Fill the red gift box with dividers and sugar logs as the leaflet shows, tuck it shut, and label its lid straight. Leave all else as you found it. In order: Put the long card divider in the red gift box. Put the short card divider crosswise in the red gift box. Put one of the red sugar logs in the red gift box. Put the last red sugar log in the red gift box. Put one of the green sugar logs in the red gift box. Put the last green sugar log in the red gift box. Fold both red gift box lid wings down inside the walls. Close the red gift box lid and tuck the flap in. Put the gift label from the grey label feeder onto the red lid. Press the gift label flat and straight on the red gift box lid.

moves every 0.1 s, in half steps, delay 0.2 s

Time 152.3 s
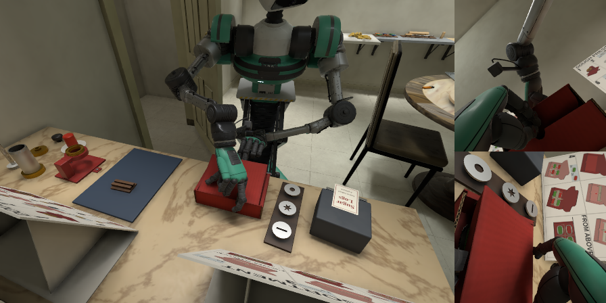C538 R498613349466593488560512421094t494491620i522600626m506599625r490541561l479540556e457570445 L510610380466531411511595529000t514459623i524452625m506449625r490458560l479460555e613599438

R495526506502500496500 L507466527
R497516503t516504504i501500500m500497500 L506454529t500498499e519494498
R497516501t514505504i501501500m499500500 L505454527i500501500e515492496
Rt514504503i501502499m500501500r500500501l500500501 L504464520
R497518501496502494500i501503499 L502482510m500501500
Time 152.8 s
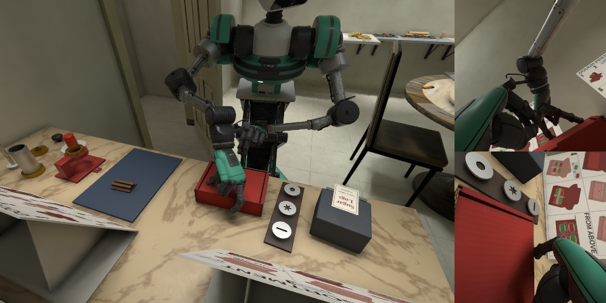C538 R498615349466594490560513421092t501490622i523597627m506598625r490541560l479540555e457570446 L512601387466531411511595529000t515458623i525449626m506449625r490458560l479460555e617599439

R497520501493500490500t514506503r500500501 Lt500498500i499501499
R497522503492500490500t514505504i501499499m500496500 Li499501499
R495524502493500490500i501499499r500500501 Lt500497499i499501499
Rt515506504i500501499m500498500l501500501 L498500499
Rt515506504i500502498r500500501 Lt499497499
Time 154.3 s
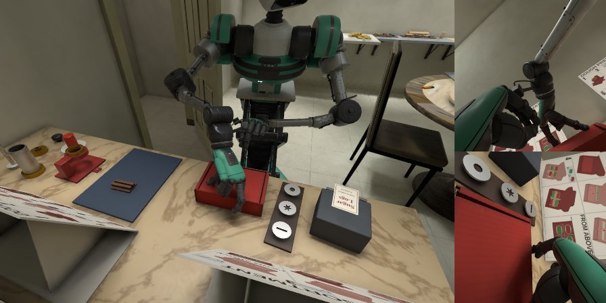C538 R498614349469594486561508421096t504488621i524603625m506602626r490540566l479539559e456571447 L512598389466531411511595529000t514457623i524449625m506449625r490458560l479460555e617598439

R498530504t532512504
Rt534513503
Rt534514503
hold
Rt535515503 Lt500499500i500499501
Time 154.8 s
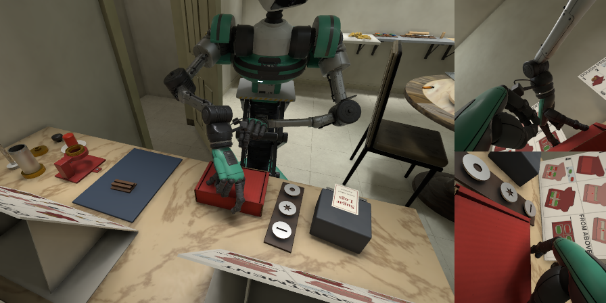C538 R497613349469594485562508422096t507489622i524603625m506602626r490540566l479539559e456571447 L512598388466531411511595529000t514457623i524449625m506449625r490458560l479460555e617598439

Rt535516502 Lt499511503i501485504m499508491r500501501
Lt498534504i499467504m499513473r500500502l500500501
Rt533517503 Lt498539502i496456499m500509458r500500502l500500502
Rt534517503 Lt501540497i494467497m501499462r500500502l500502503
Rt534518502 Lt502527495i495480496r500500502l500502503
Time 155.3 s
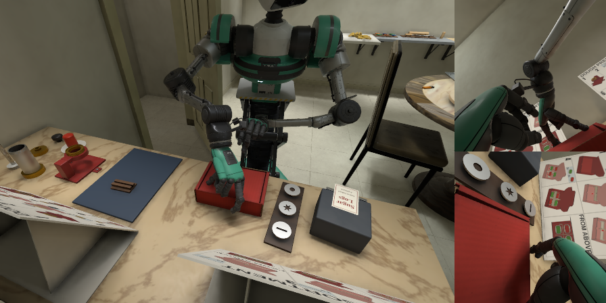C538 R497613349469594486562509422096t508489623i524603625m506602626r490540566l479539559e456571447 L512598389466531411511595529032t513486628i523417629m505462596r490458562l479460556e617598439

Rt533518503 Li495487496r500500502l500501502
Rt532519503 Lt500506498m500498498r500500502
Lt501501500l500499501
R503532503t532520503 L508498497r500501501
R503526503 L520490494502500501500r500501501
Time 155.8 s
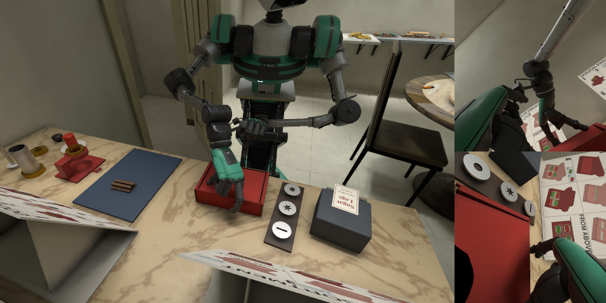C538 R497613349469594486562509422096t508490623i524603625m506602626r490540566l479539559e456571447 L512598389466531411511595529072t515512623i516394624m506456574r490459565l478461559e617598439

R504516502t533520503 L544476491504502502500
R503504499t532520502 L566462491503502503500
R502490496t529520501 L582454489505502504500t500497501i500503501e583460501
R501476494t518516501i500501500 L587452487505502504500t500490503i500510503m500500498r500500498l501500498e588450505
R502462492t493501500i500498500 L582458485505502504500t499496501i499504501m501500500r500500501l501500500e583448511
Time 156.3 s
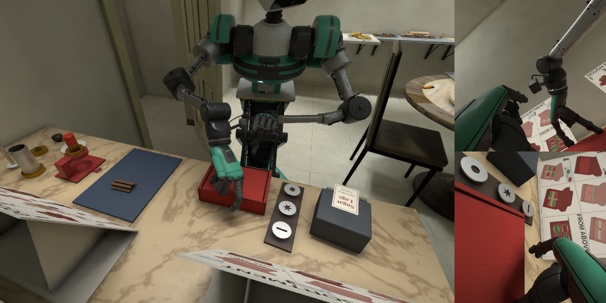C538 R497611349470594486562508422093t524495625i524603625m506602626r490540566l479539559e456570446 L523593387465533412510595531072t516512623i516394624m506456574r490460566l478461560e626595439

R499446493495500496500t481499501i500496501m500495500r500500499l500500499 L574472483503502503500t499493502i499507502r499500500e572452515
R496450498497498497500t483509501i499492502m500489500r500500497l500500498 L562488480504502502500t500484502i500515502m500500498r500500499l500500499
R495468502499494497500t493528499i499487502m500482500l501500497 L553500476504502502500t500498499i500503499m500500501r500500501l500500501
R495484502502492496500t496494498i500504498m500499500r500500501l500500501 L547506473t500502498i500498498r500500501l500500501
R494496504504490495500t497486497i501503497m500500499l500500502 L546510472503500503500t500504498i500496498m500500502l500500501
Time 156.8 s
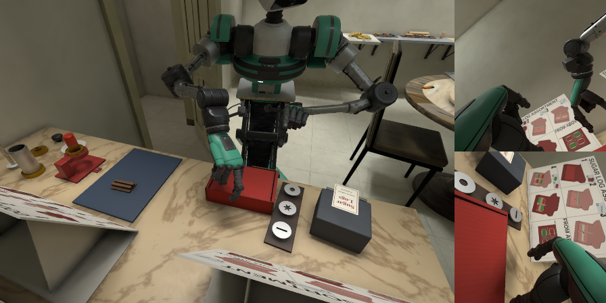C538 R497600348473595484563505422060t518515627i523590628m506591626r490540564l479539557e454566446 L543586382461536415508593536047t515496626i515411627m506456573r490460565l479461559e649581443

R494500508504490495500t498485498i501505497m500499500 L546510472t500498500i500503500
R494500508503490497500t499497499m500495500 L546510472504502502500t500495500i500505500
R494498508503490497500t500503500i500495499m500495500 L546508472t500495500i500505500
R495498506504490495500t500504500i500492500m500495500 L547508473504502502500t500496500i500505500
R495500506502490495500t500509500i500490500m500495500 L547510473t500492500i500505500
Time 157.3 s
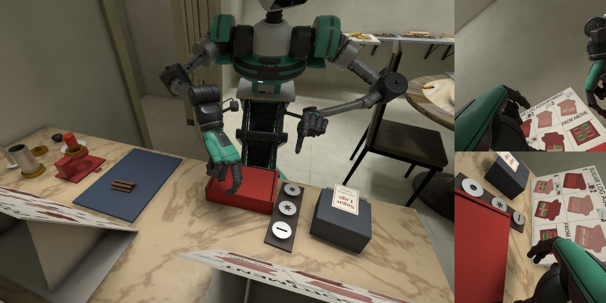C538 R495599349477596485570505429070t515504625i523590626m506587625r490540566l478539559e453566447 L555588375460537416507592538048t515496625i515411625m506456574r490460566l479461560e657574447

R494500508502488495500t500509500i500496500m500495500 L546510472501500503500t500495500i500505500
R494500508503488497500t500510500i500496500m500495500 L545508474503500503500t500492500i500505500e518472508
R492500507503490497500t500503500i500495500m500495500 L547508473t500497500i500505500
R495500506503490497500t500503500i500490500m500495500 L547508473504502502500t500492500i500505500
R494500508504490495500t500504500i500494500m500494500 L546510472t500491500i500505500
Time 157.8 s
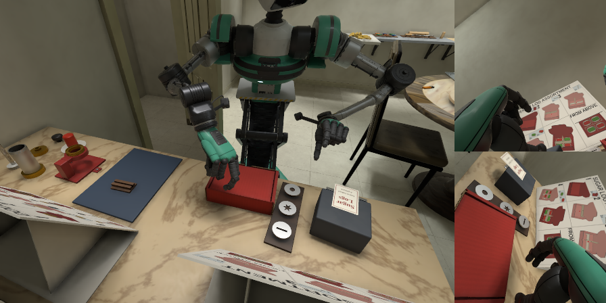C538 R494599351483597486577504436049t515516625i523580626m506579625r490540566l478539559e452566448 L568590367458538418505592540035t515488625i515419625m506456574r490460566l479461560e662567451

R494498508504490495500t500509500i500493500m500495500 L546508472504502502500t500490500i500509500
R492498507504490495500t500505500i500494500m500495500 L546508472t500497500i500506500
R495500506504490495500t500505500i500493500m500495500 L545508474502500501500t500497500i500505500
R495500506503490497500t500506500i500493500m500494500 L541508477502500501500t500496500i500505500
R495498506502490496500t500511500i500493500m500491500 L535506481504500502500
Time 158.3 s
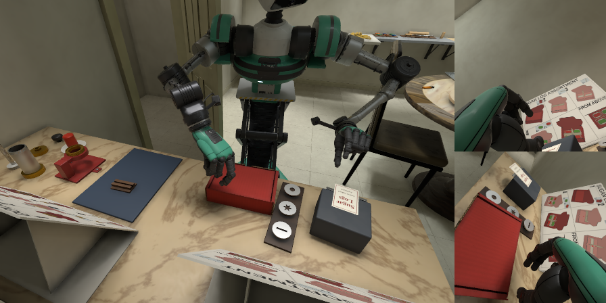C538 R492599353488598488583503444032t515523625i523568626m506571625r490540566l478539559e451566448 L579593360457540419505590542021t515478625i515428626m506456574r490460566l479461560e666563454

R494498508502490496500t500506500i500494500m500495500 L526504487t501490498i501510498m500500498r500500499l500500499
R494500508504488495500t500506500i500493500m500495500 L514502493t501482495i502518495m500500497r500500497l501500497
R494500508504488495500t500506500i500494500m500495500 Lt499501500i499499500m500500501r500500501l501500500
R495498506503490497500i500493499m500495500 L501500498t499507502m500500502r500500501l500500501
R495498506503490497500t500506499i500493499m500495499
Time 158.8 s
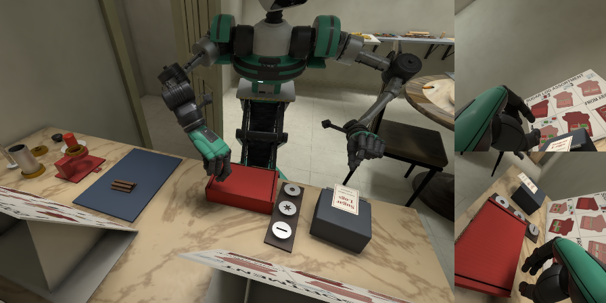C538 R491599355492599489588502453011t515534625i524558626m506561626r490540566l478539559e451566448 L585594357456541420504590544000t516464622i516443623m507456573r490460564l479461558e667561455

R496498505502492496500t500506500m500495500
R496500505502496496500t500506500i500497500m500495500 Lt500501500
R498500504503498499500m500495500
Rt500504498i500498499m500499499
Rt501514494i498493497m500495497r500501499l500500499
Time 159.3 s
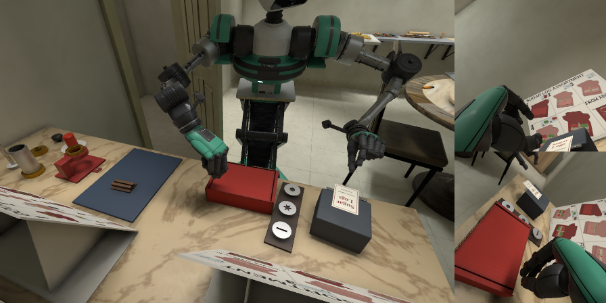C538 R490599356495599491591501458000t515541625i524551626m506553625r490540566l478539559e452566448 L585594357456541420504590544014t515473625i515434625m507456575r490460566l478461559e667561455

Rt503527487i496487494m499489494r500500497l501500497
Rt502517494i497491497m499493497l501501497
Rt501507498i499496498m500498499r500500497l501501497
Rt500501499i500498499m500501500r500500497l501501498
Rt500501499m500501500r500500497l500500498 L501498503
